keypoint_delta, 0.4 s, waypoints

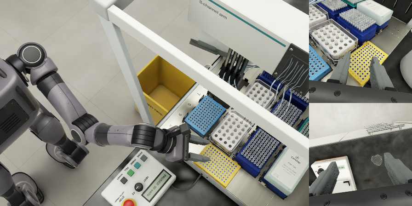R -485 889 -130, 0 100 0, 65 0 76, 94. L 141 966 306, 85 52 -3, -6 4 -100, 41. Camera 1041, -1 90 43, 100 1 0

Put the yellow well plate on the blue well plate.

R500500500 L522542507498504499495509499
